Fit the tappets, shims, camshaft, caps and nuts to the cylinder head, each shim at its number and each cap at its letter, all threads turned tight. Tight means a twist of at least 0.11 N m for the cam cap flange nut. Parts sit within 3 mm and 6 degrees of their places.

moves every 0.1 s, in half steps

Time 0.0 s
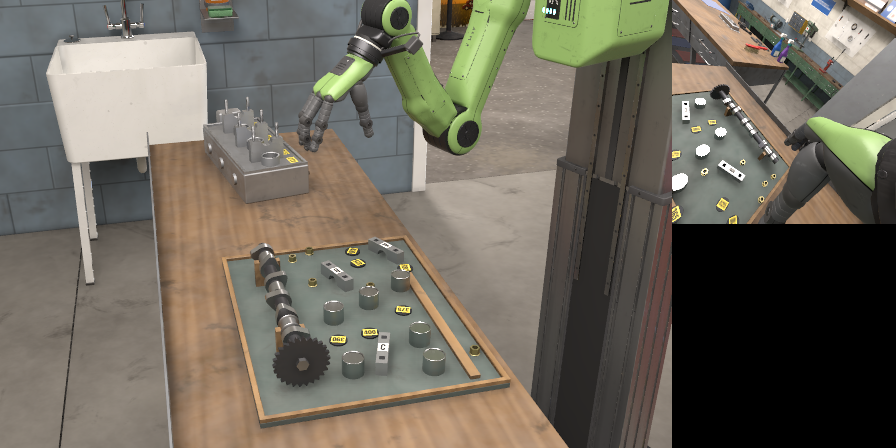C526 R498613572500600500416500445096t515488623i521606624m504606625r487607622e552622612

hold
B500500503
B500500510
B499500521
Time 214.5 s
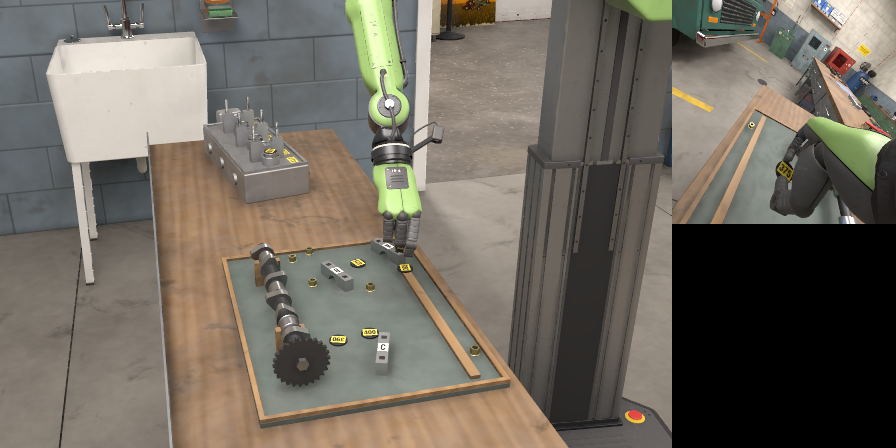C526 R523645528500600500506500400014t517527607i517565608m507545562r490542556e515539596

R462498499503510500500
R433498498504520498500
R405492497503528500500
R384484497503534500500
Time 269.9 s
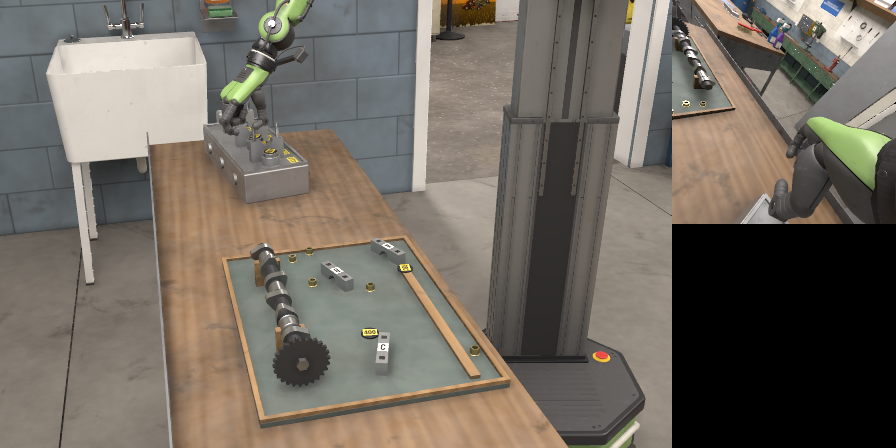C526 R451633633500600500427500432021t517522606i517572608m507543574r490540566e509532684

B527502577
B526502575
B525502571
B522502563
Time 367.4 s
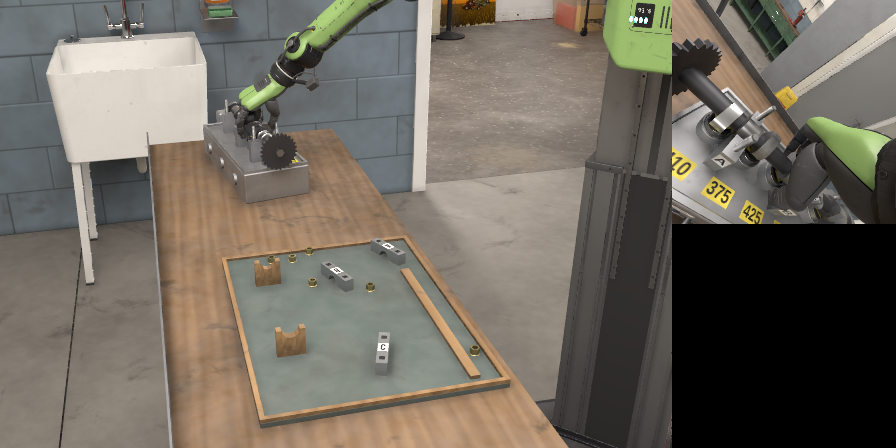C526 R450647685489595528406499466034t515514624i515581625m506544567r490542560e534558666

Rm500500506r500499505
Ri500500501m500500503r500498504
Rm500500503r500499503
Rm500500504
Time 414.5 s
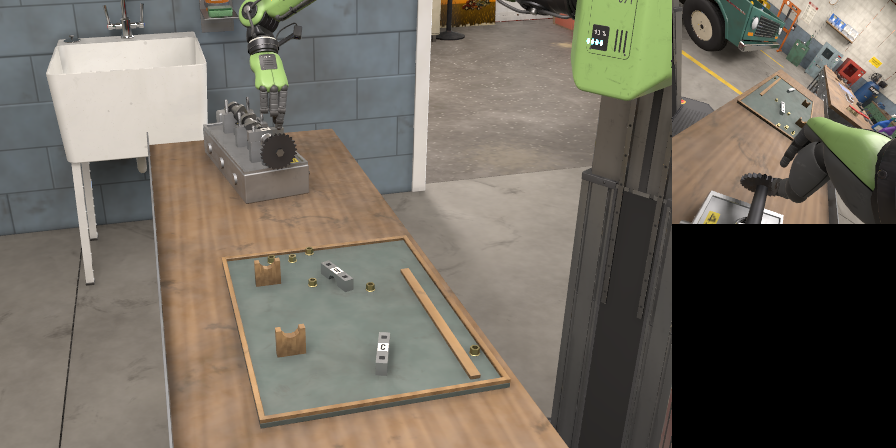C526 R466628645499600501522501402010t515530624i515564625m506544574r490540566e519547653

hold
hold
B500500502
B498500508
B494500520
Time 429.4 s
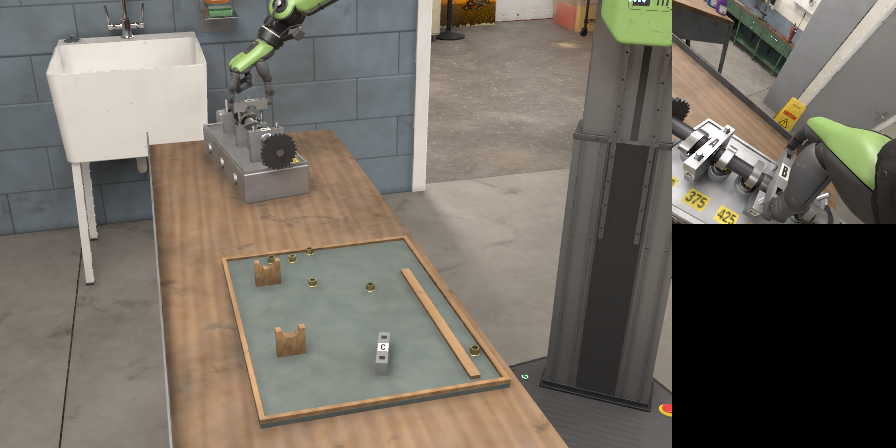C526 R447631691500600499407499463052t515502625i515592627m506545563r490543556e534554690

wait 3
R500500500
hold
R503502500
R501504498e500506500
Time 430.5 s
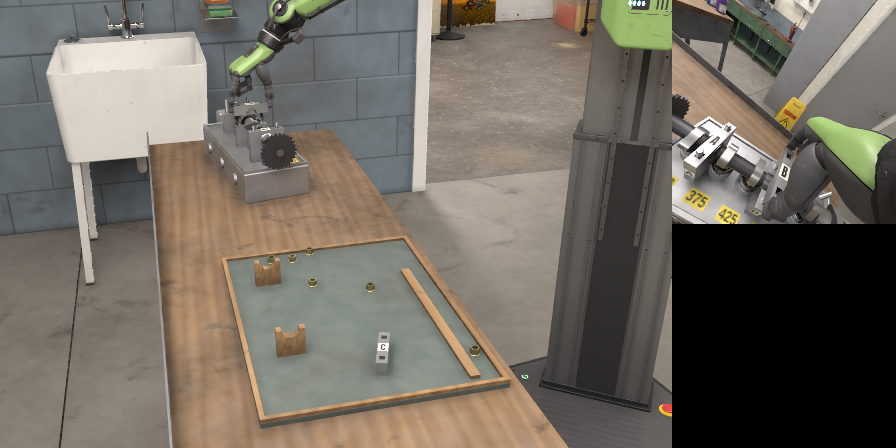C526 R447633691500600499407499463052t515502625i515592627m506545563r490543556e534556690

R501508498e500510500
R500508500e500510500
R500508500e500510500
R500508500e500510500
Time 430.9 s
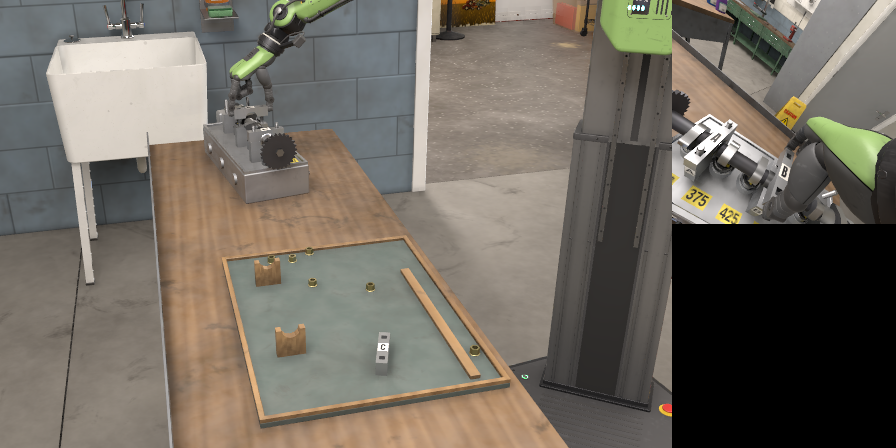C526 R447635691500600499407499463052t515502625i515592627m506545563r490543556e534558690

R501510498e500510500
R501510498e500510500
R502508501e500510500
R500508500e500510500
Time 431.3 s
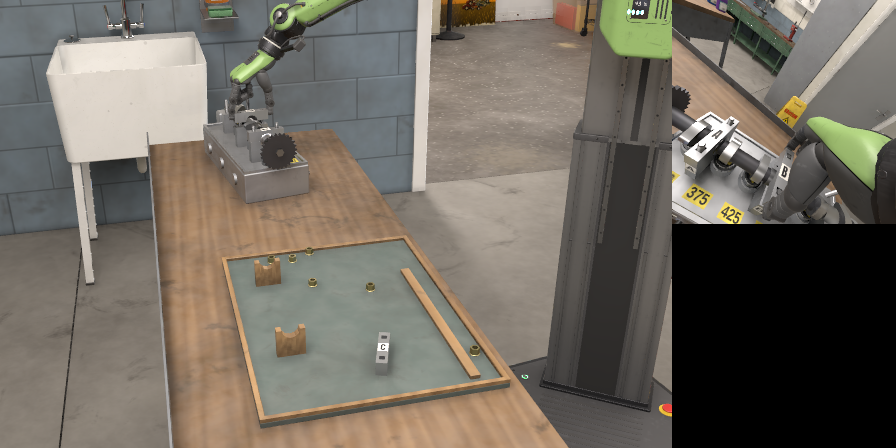C526 R447637691500600499407499463052t515502625i515592627m506545563r490543556e534560690

R500508500e500510500
R501506498e500508500
R501506498e500506500
R501506498e500506500
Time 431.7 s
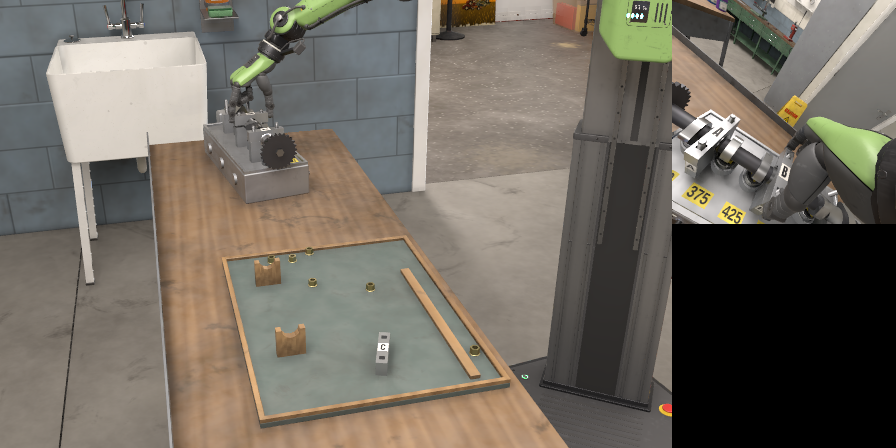C526 R447639691500600499407499463052t515502625i515592627m506545563r490543556e534562690

R502504501e500506500
R500502500e500504500
hold
hold
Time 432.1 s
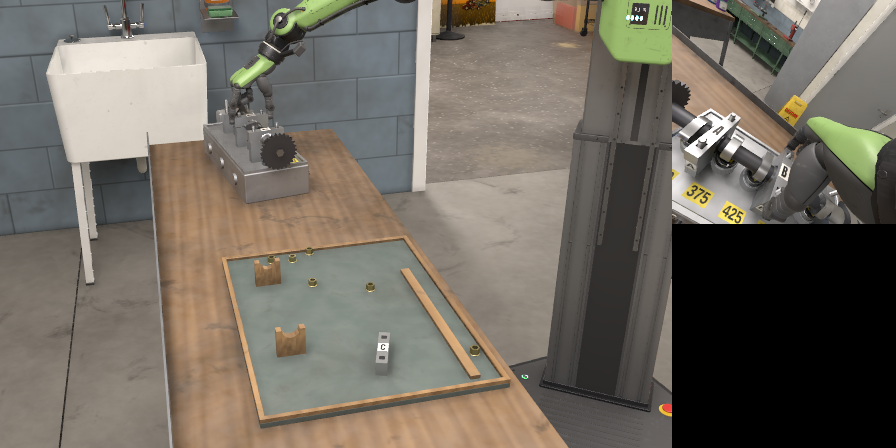C526 R447640691500600499407499463052t515502625i515592627m506545563r490543556e534563690

hold
Rt501509501i500492501
Rt500502500i500498500
Rt500499500i500501500
Rt500498500i500502500
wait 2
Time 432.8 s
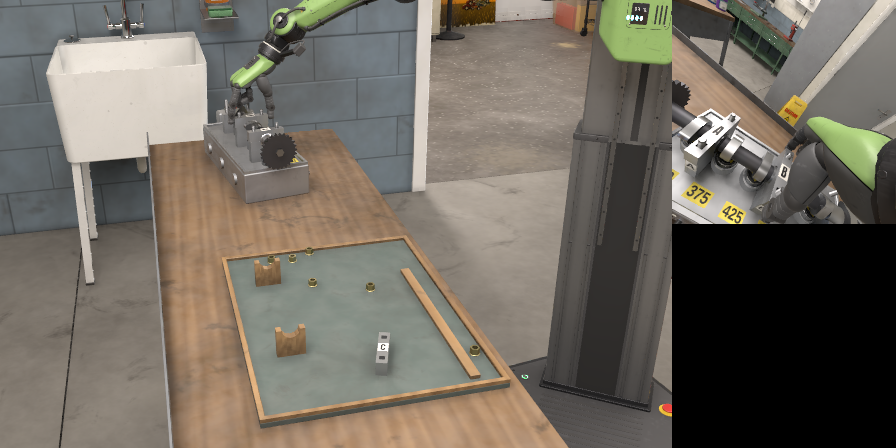C526 R447640691500600499407499463056t515499625i515595627m506545563r490543556e534563690

hold
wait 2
R502490501e500490500
R502472501e500472500
R503456500t500499500m500500501e500458500
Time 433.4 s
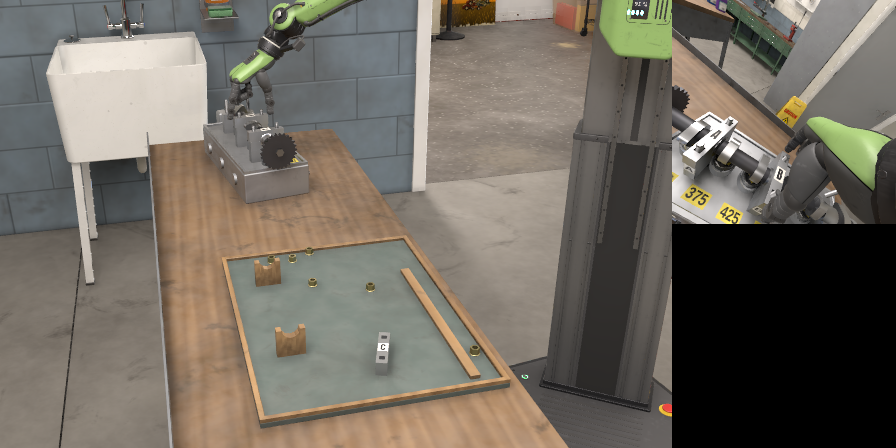C526 R447637691500600499407499463056t515499625i515595627m506545563r490543556e534560690

R503448497t500497500m500499503r500499502e498454499
R501448498t500496500i500502500m500499507r500498506e498452499
R501456498i500503499m500498507r500497507e500454500
R503470500i500503499m500500507r500498506e502466501
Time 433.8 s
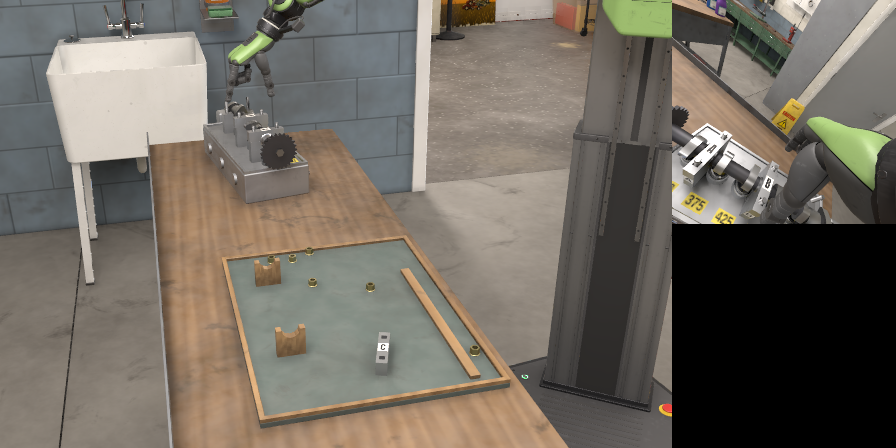C526 R447626691500600499407499463060t515495625i515597626m506544569r490541561e534550690

Rt500499499i500502499m500500505r500499505
hold
Ri500501500
Rt500499500
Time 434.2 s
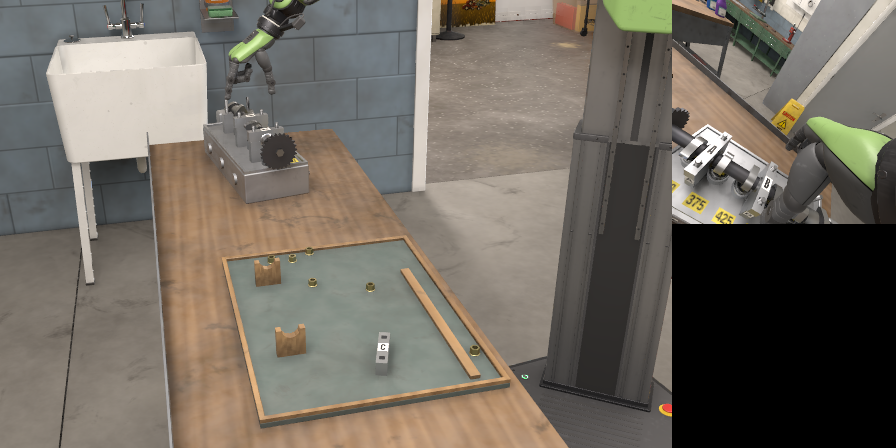C526 R447625691500600499407499463062t515495624i515599625m506543574r490540566e534548690

hold
B502500499
B509500495
B521500489
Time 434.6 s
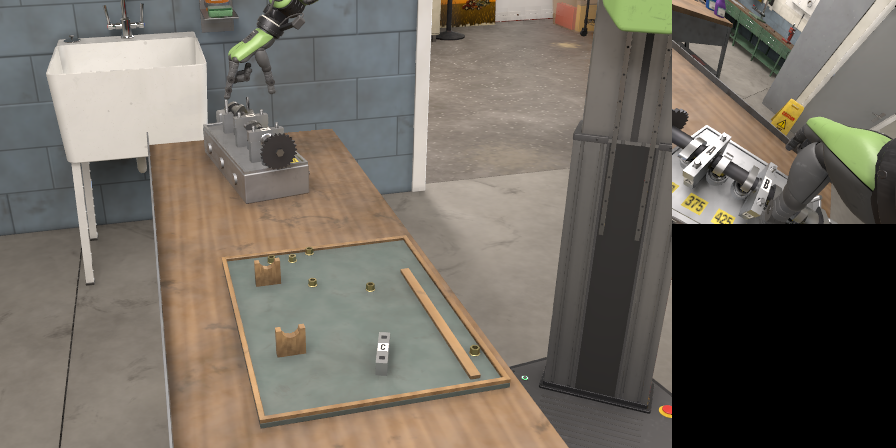C526 R447625691500600499407499463063t515494624i515599626m506544574r490540566e534548689

B535499482
B547499475
R497500495 B556499471
B562498469
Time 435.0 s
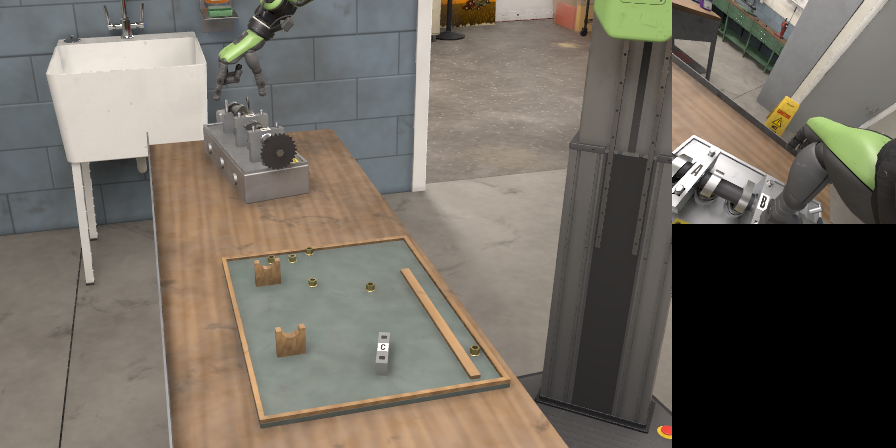C526 R440625687499600499404499471062t515494624i515599626m506544574r490540566e528548681

B564498467
B564498468
B559498471
B552499474
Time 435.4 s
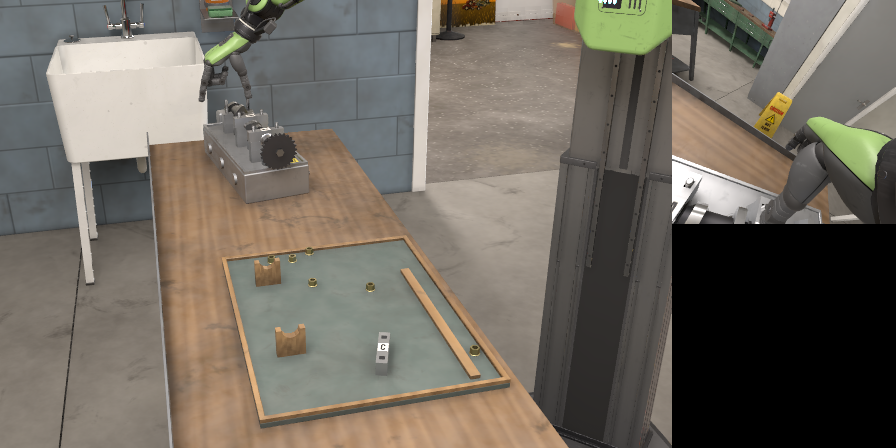C526 R433625684500600500402499480062t515494624i515599626m506544574r490540566e519548669

R502500501 B542499480
B530499485
R505498504 B516500491
R505498504 B505500501
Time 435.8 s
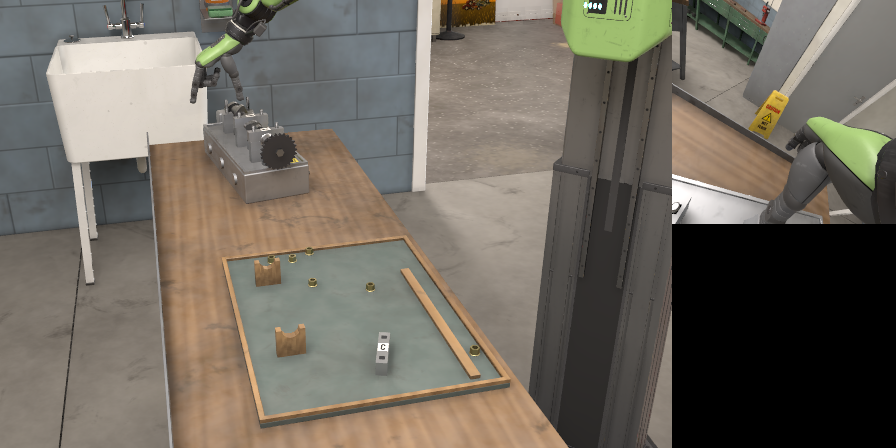C526 R429625682500600500401500484062t515494624i515599626m506544574r490540566e514548663

B499500511
B499500521
R498498496 B500500532
R497500492 B500500543
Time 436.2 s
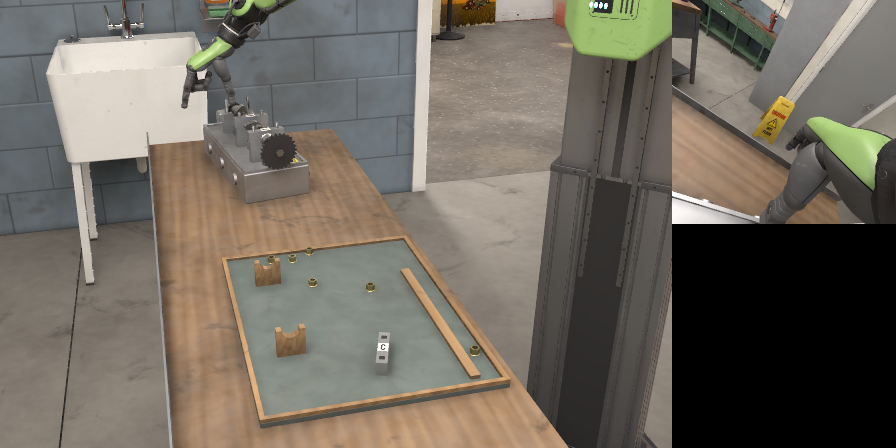C526 R426625673499600499402499478062t515494624i515599626m506544574r490540566e511548657

R497500492 B500500552
B500500560
R501498498 B500500566
B500500573
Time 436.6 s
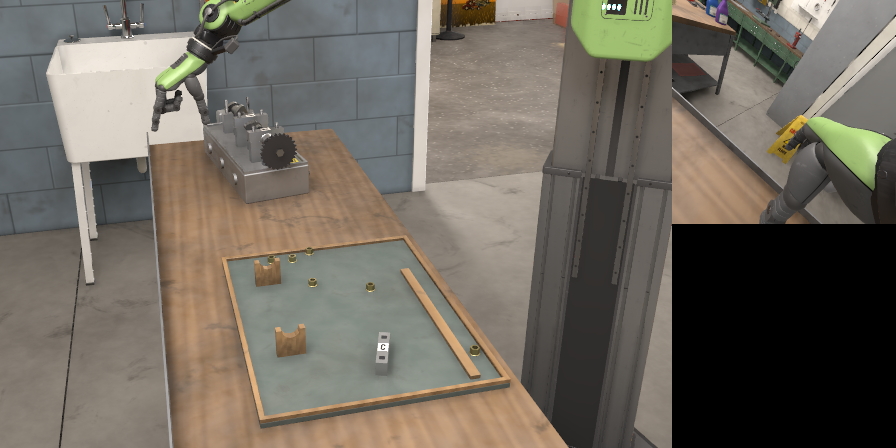C526 R416625631500600499409499459062t515494624i515599626m506544574r490540566e503548637

B500500578
B500500580
B500500581
R503498500 B500500581
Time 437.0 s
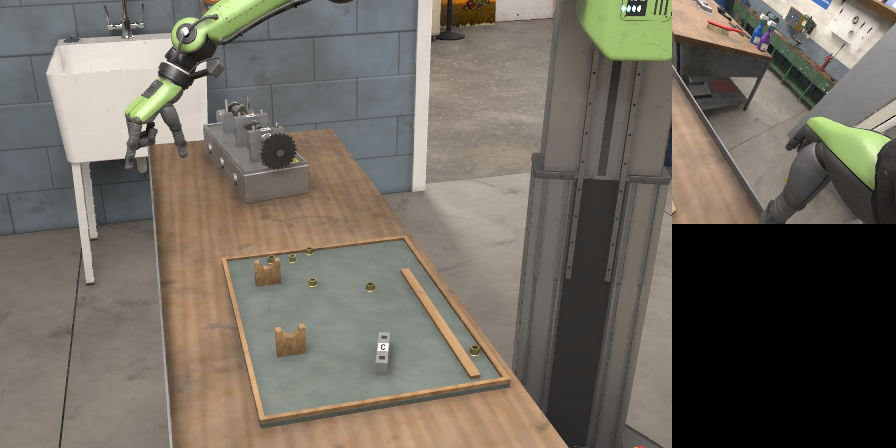C526 R415625580500600499421499439062t515494624i515599626m506544574r490540566e499548607

B500500580
B500500577
B500500572
B500500566
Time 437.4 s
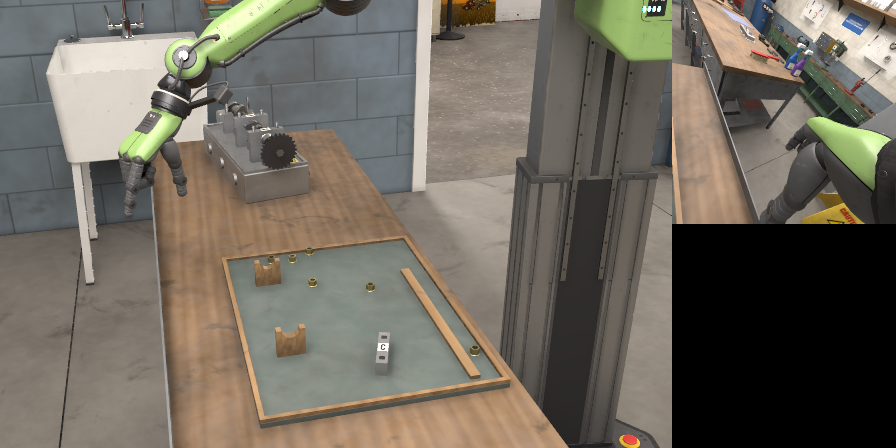C526 R424625538500600499434500425062t515494624i515599626m506544574r490540566e501548577

R500498503 B500500558
B500500549
B500500540
R499500504 B500500531
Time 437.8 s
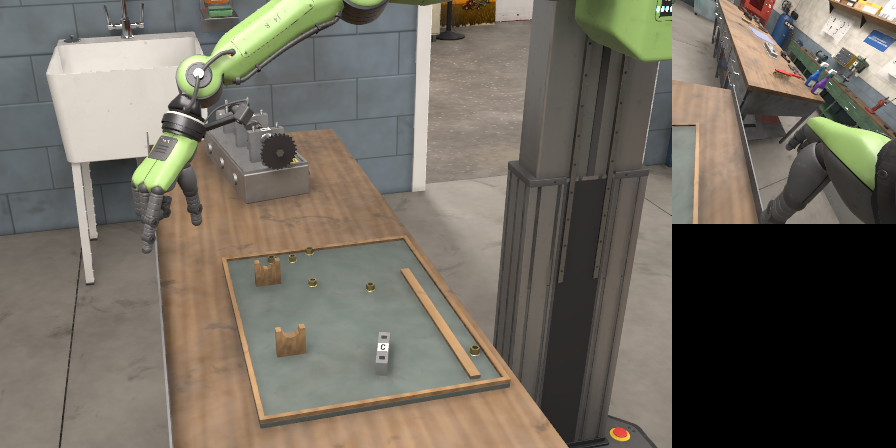C526 R437625506500600500447500415062t515494624i515599626m506544574r490540566e506548559

B500500520
hold
R499498504
hold
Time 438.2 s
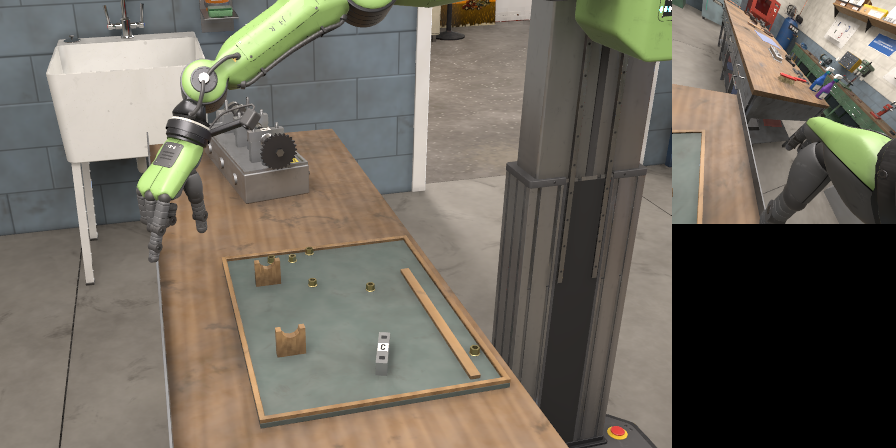C526 R439625502500600499450500414062t515494624i515599626m506544574r490540566e508548554

hold
R501500498
hold
hold
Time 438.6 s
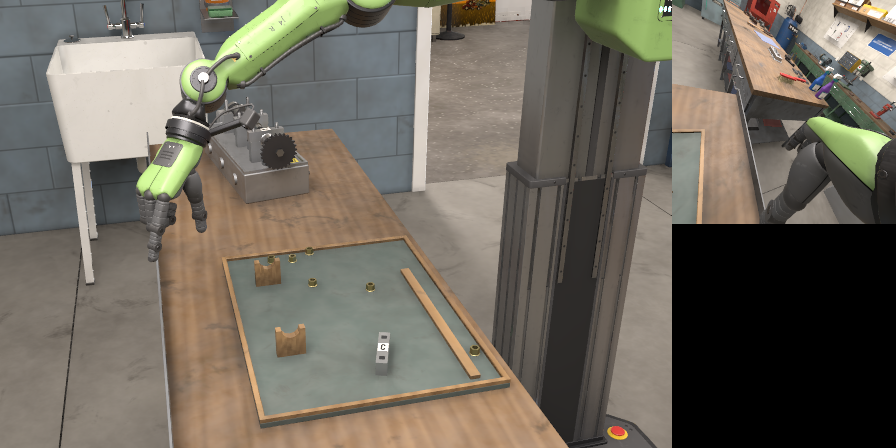C526 R439625502500600499449499414062t515494624i515599626m506544574r490540566e508548555

hold
R518538494499494507500t500498500i500502500
R539576491500488516500
R556592487500486518500
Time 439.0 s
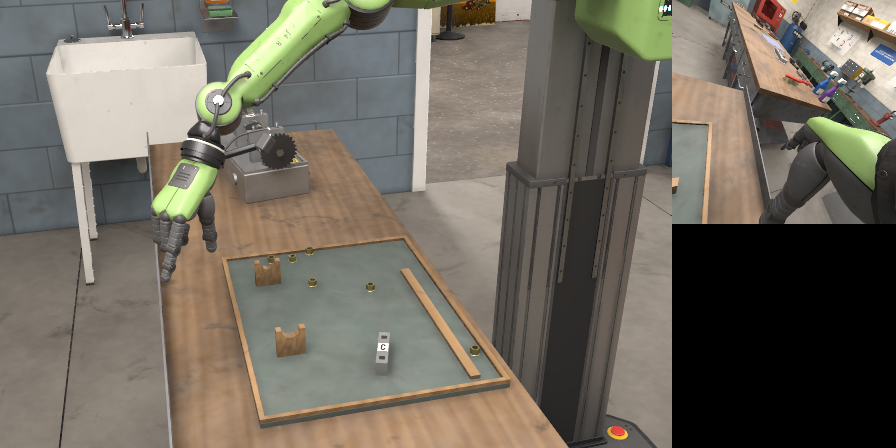C526 R444635501493600499454496411065t515492624i515600626m506544574r490540566e508549557

R563584485501486520500
R571576485503486518500
R578568483503486518500
R585558481503488518500
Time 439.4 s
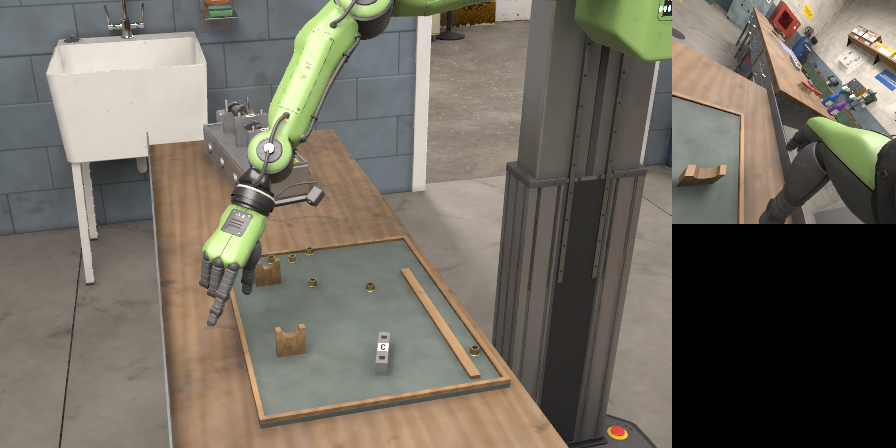C526 R459651497479598499464492407064t515492624i515599626m506544574r490540566e507554562

R592550482504488517500
R597538483504488517500
R599530483504486517500
R604518484504488517500
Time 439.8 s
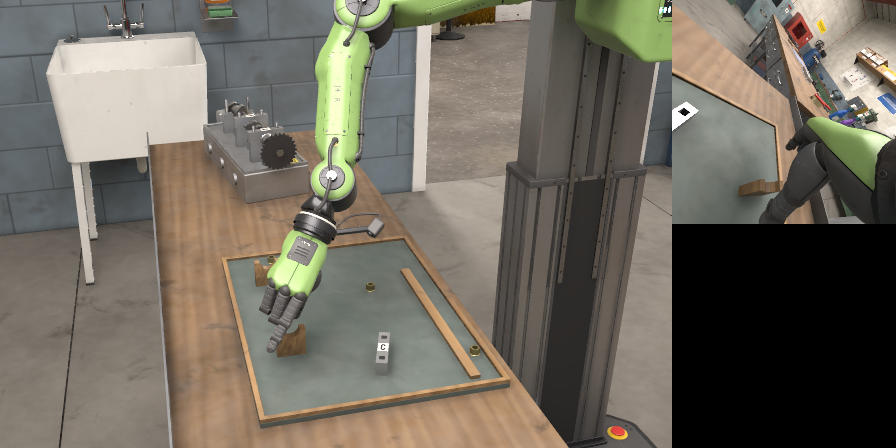C526 R479659494467594500474491404064t515492624i515599626m506544574r490540566e508560566

R605508485506488518500
R605496488507488516500
R604488492508488515500
R602480495508490515500
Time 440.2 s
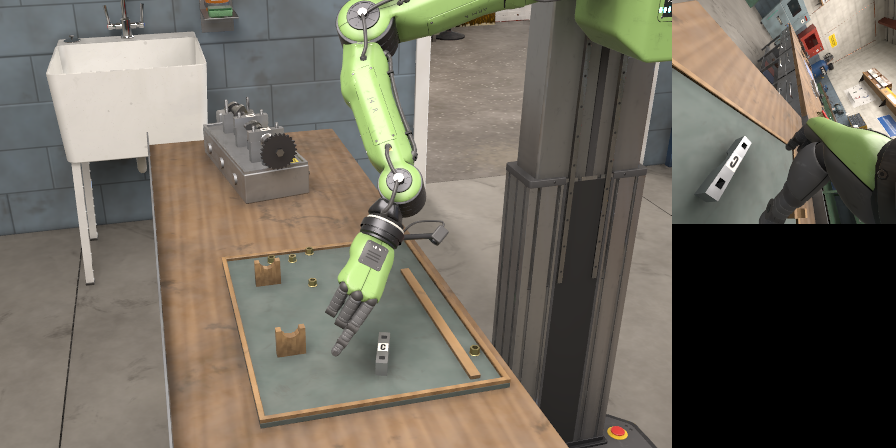C526 R498658491457590501482493402064t515492624i515599626m506544574r490540566e510567569

R599474498508490515500
R580472503508492512500
R554476504506494508500
R529488504
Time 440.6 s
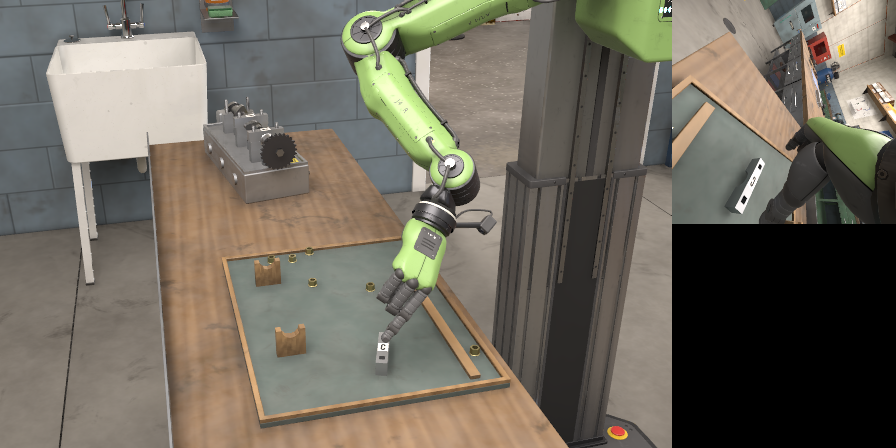C526 R515652491449586503489497401064t515492624i515599626m506544574r490540566e512573571

hold
hold
hold
R500500500
hold
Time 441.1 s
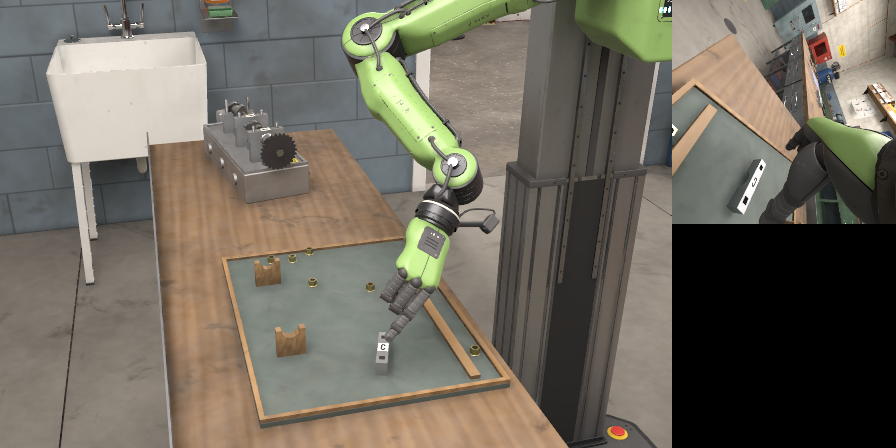C526 R516652492449586503489497401064t515492624i515599626m506544574r490540566e512574572

hold
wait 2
R497500500
R492498506
R488496511
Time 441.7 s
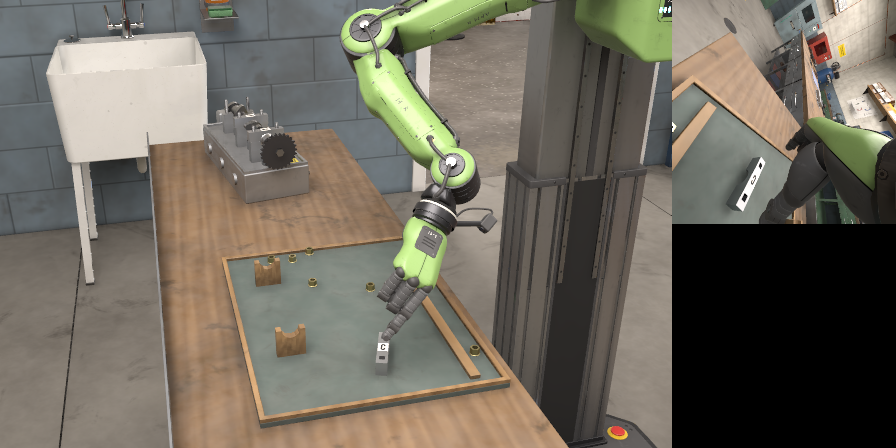C526 R515652492449586503489497401064t515492624i515599626m506544574r490540566e512572571

R491496511
R496500507
hold
hold
hold
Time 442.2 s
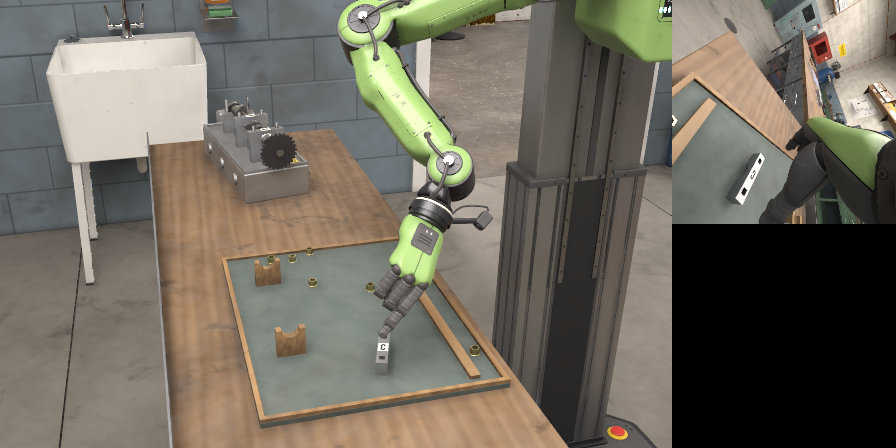C526 R514651494449586504489498401064t515492624i515599626m506544574r490540566e510568570

hold
hold
R499500502
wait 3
R500504500
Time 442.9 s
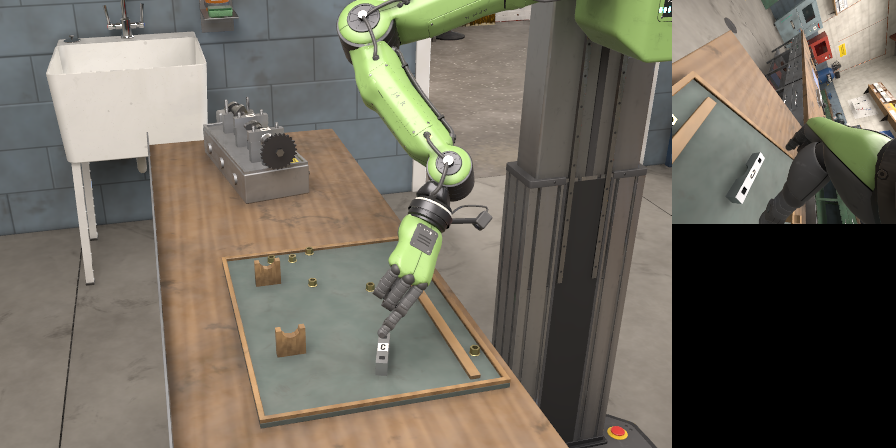C526 R514651494449586504489498401064t515492624i515599626m506544574r490540566e510568570

R500516500e502520504
R502532501498500499500e500534500
R502542501e500540500
R500538500500500500500e498538499
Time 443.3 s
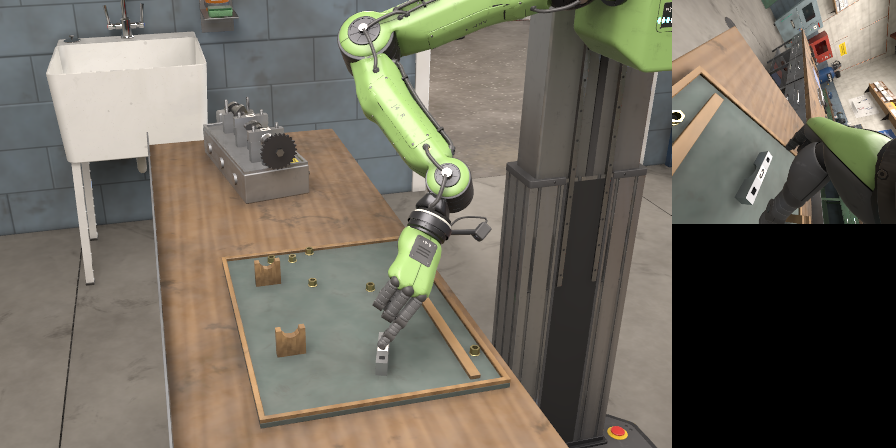C526 R514657494449586504489498401064t515492624i515599626m506544574r490540566e510574570

R500526500e498526499
hold
hold
hold
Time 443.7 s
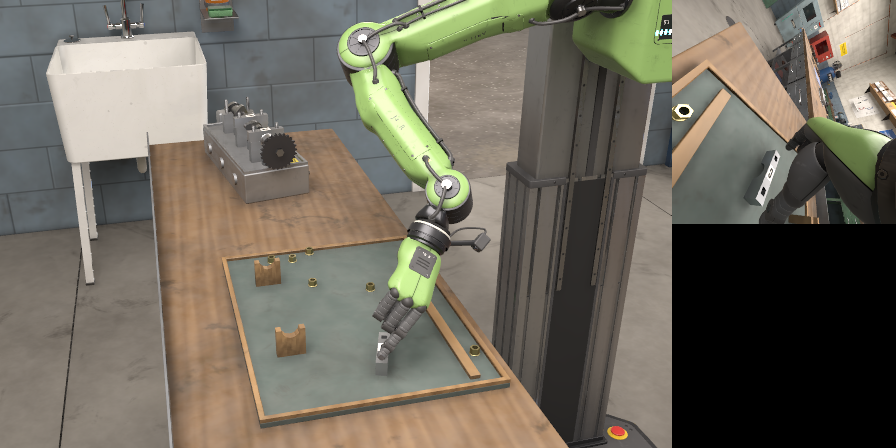C526 R514661494449586504489498401064t515492624i515599626m506544574r490540566e510577570

hold
R500512500
R501522498501500498500
R501524498501500498500
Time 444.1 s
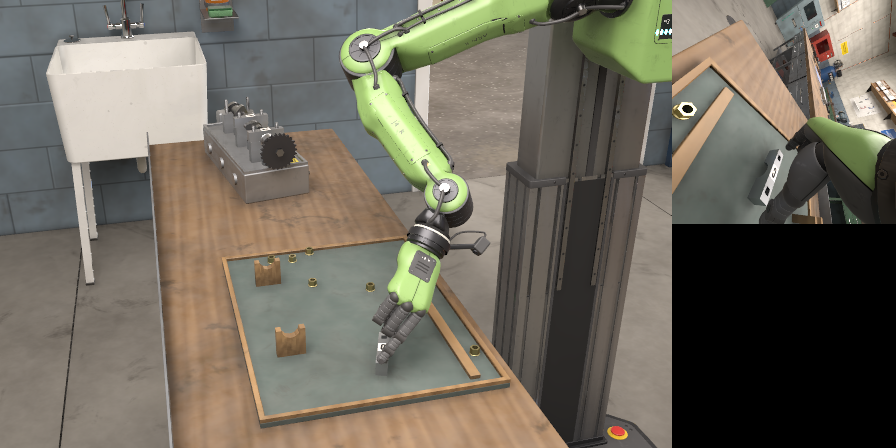C526 R514662494450586504488498401064t515492624i515599626m506544574r490540566e512581572

R501520498501500498500
R501518498
R500518500503500500500
hold
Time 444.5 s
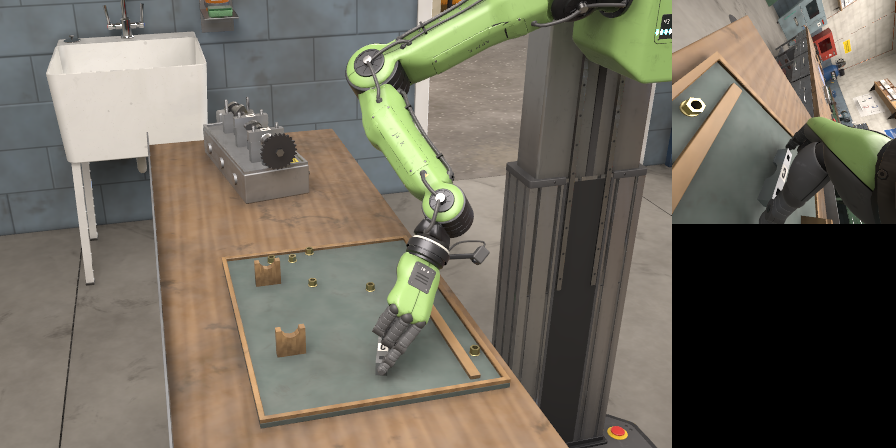C526 R514667494450587506488500401064t515492624i515599626m506544574r490540566e515588575

R500502500500500500500
hold
Rt500508500i500495500
Rt500512500i500491500
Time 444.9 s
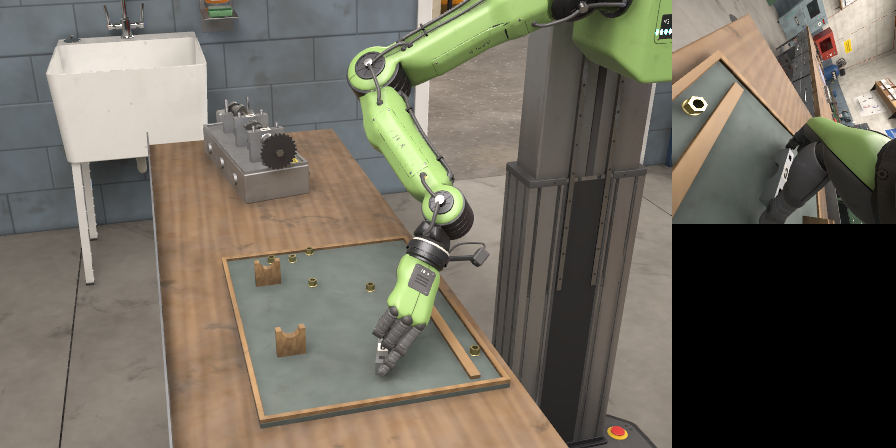C526 R514668494450587506488500401062t515494625i515598626m506544574r490540566e515588575

Rt500511500i500494500
Rt500499500i500505499
Rt500502502i500501501m500500499r500500499
Rt500508502i500493502m500500497r500500497
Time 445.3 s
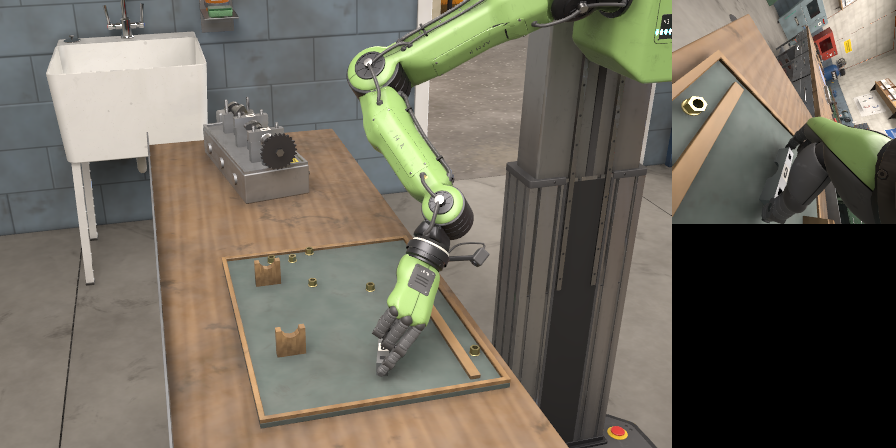C526 R514668494450587506488500401057t515499625i515598626m506544574r490540566e515588575

Rt501517500i501484501
Rm500500497r500500497
Rm500500497r500500497
Rt500513500m500500497
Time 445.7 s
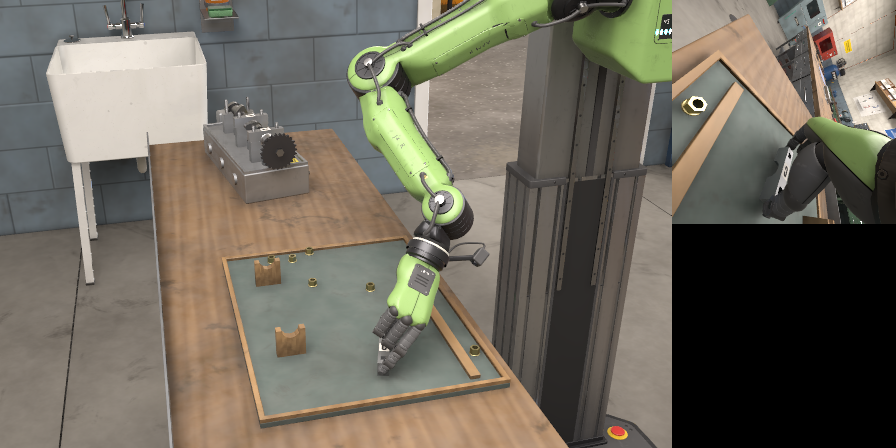C526 R514668494450587506488500401050t516504625i515593626m506544569r490540561e515588575

Rt500512500i500488501m500500497r500500497
R502496501m500500497r500501497
R502482501e500484500
R500464500m500500497r500501498e500466500
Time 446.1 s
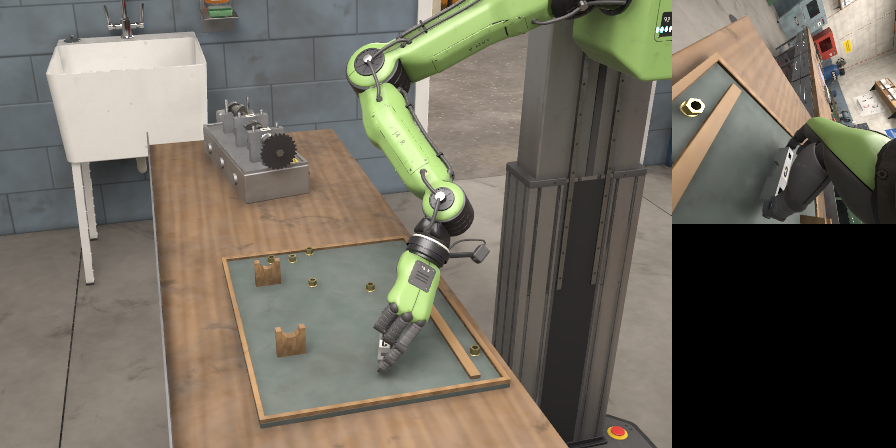C526 R514665494450587506488500401051t516503625i515594626m506544566r490541558e514587575

R501450498e498452499
R501448498m500501498r500501498e497448497
R500450500e498450499
R500462500e505464504
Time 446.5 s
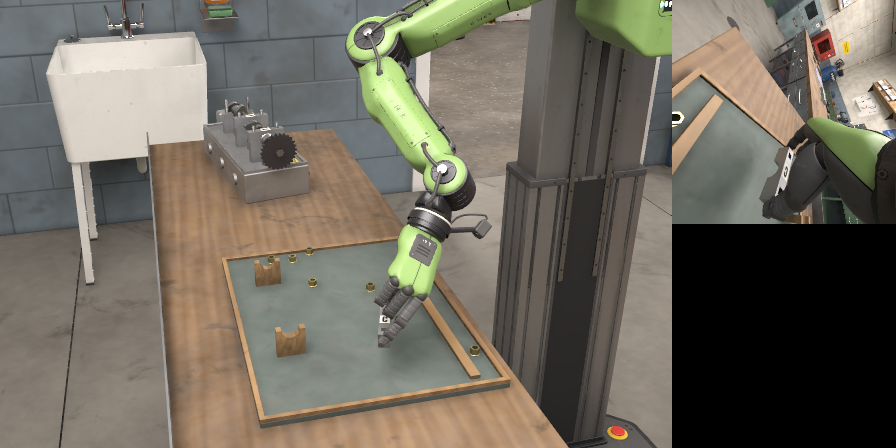C526 R514654494450587506488500401051t516503625i515594626m506545564r490542556e514576574

R500478500e505482504
hold
hold
hold
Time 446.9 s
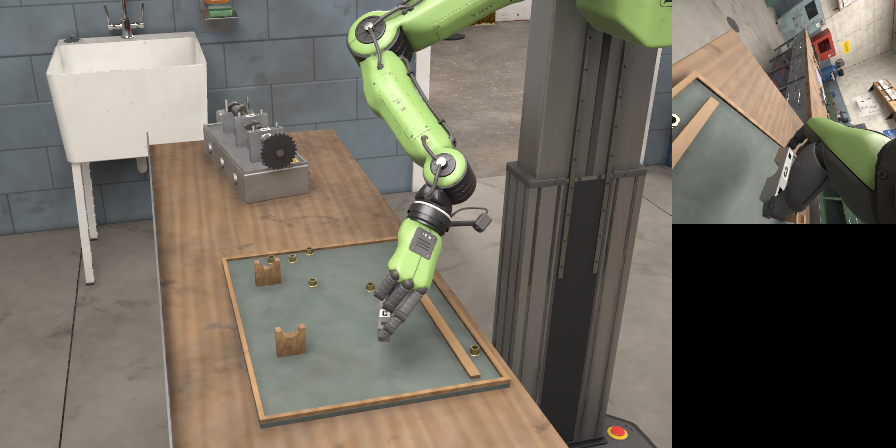C526 R514653494450587506488500401051t516503625i515594626m506545564r490542556e515574575

hold
R500500500500498500500
R497502497500496500500
R493504496500492500500
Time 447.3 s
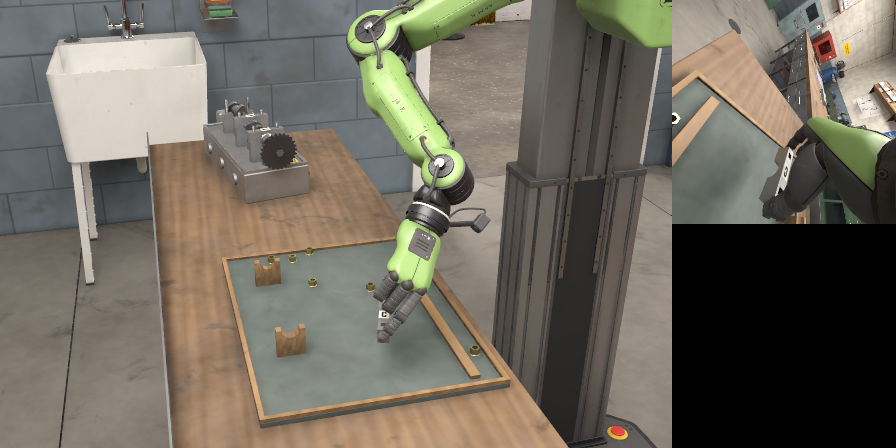C526 R513653493450587505490500401051t516503625i515594626m506545564r490542556e515573575

R488504495500488500500
R487504494500484500500
R485506493500482500500
R482508490501478498500
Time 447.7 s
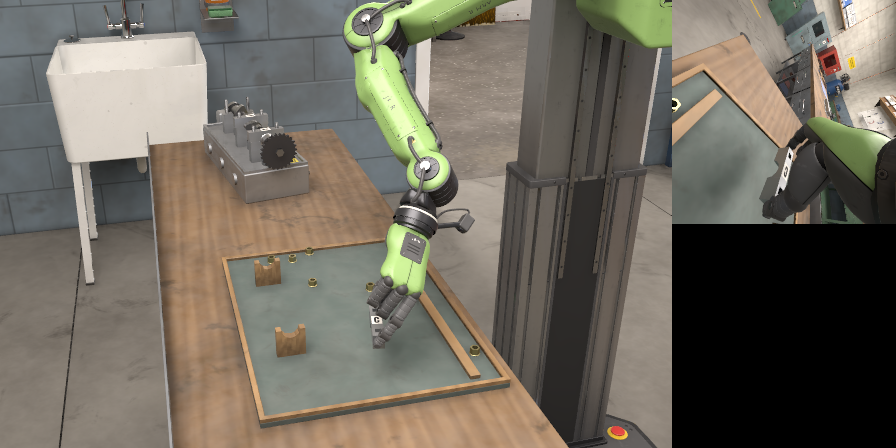C526 R510655492450587499502501400051t516503625i515594626m506545564r490542556e513570574

R479508490501476498500
R478508489500474500500
R477508490502470501500
R475506492500468500500
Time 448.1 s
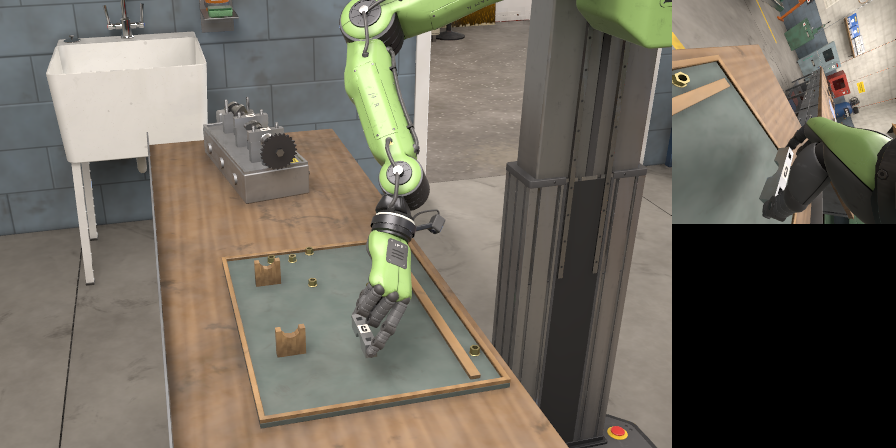C526 R505657489452587490523502403051t516503625i515594626m506545564r490542556e512566572

R474504493500466500500
R473502495498464499500
R474500499498462499500
R475496502498460499500
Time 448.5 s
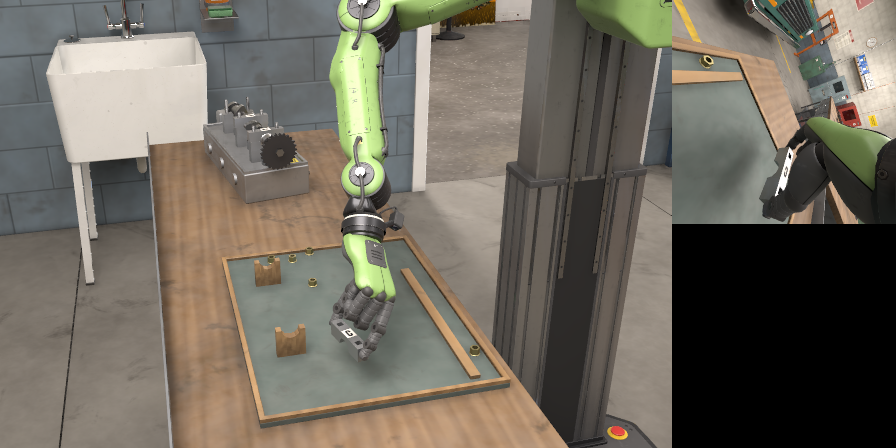C526 R500657488456587479545501411051t516503625i515594626m506545564r490542556e510563571

R475490505497460500500
R477484509497458500500t499513500m500501499r500501500
R478478513497456500500
R481472516499454502500
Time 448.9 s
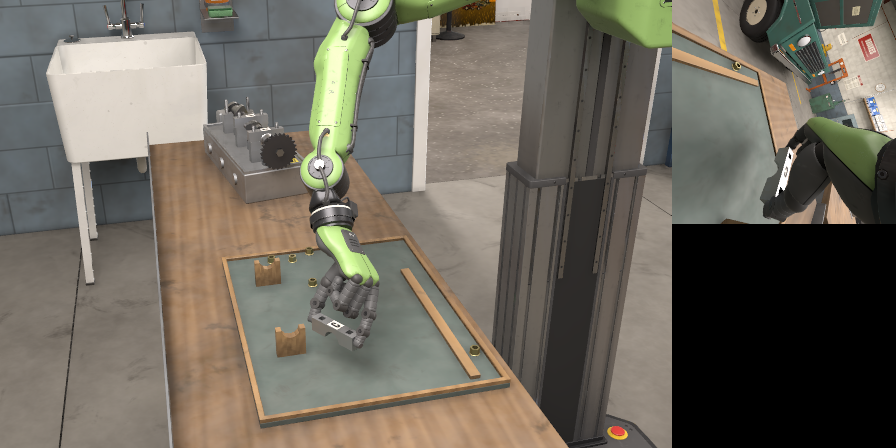C526 R495654489466587463573500432052t515503625i515594626m506546563r490543556e509559569

R484466518499454502500
R486460520499452502500
R489456522502450501500
R492450522502450501500
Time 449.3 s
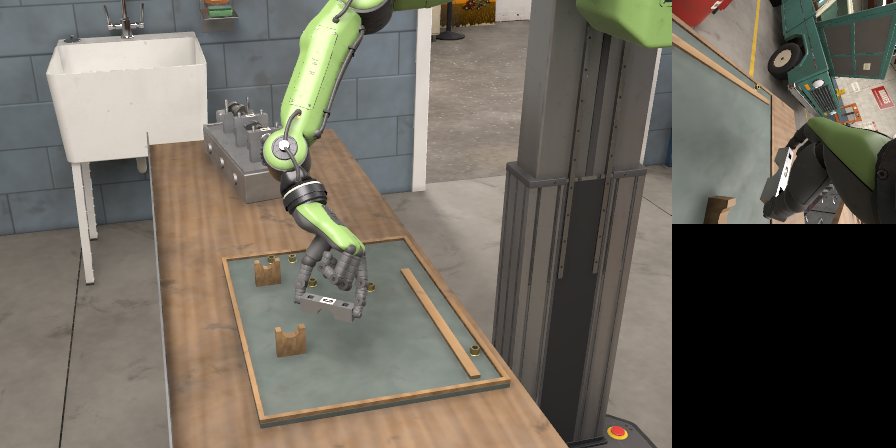C526 R492645493480586453593501462052t515503625i515594626m506546563r490543556e508552564

R495448522502452501500
R496448520500452500500
R496448520500454500500
R497450519502456501500
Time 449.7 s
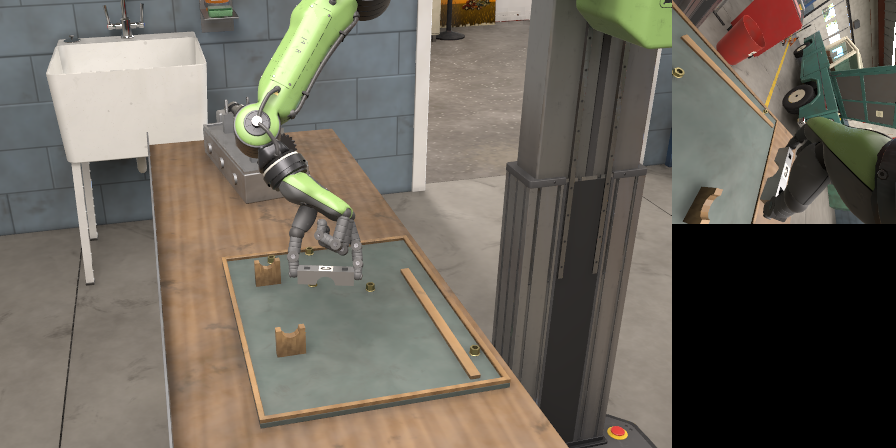C526 R491636497495586449600501492052t515503625i515594626m506546563r490543556e508546558

R500450516503460500500
R501452514501464498500
R500456513501468498500
R499460510501474498500
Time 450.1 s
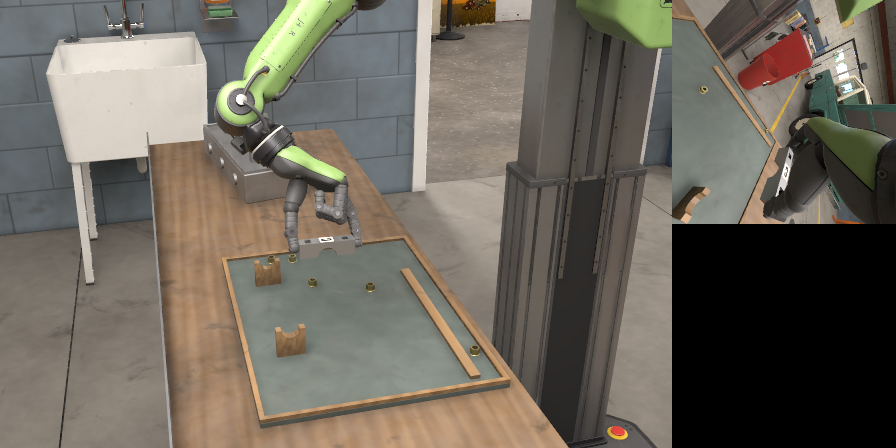C526 R492626500509587451598501519052t515503625i515594626m506546563r490543556e509541552

R499466507501478498500
R499474507500482500500
R500480506500486500500
R502486504500492500500
